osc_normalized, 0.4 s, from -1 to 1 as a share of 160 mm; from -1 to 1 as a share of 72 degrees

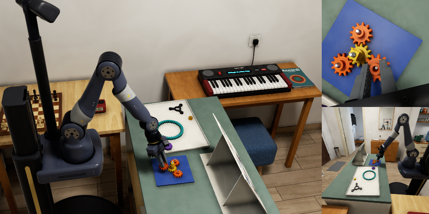R 453 -132 62, 28 -26 -92, -70 -72 0, 17. Base. Camera 140 -1382 1378, 18 77 -61, 98 -21 3

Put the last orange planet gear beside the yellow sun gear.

[-0.002, 0.000, -0.059, 0.000, 0.000, 0.000, 1.00, 0.000, 0.000, 0.000]
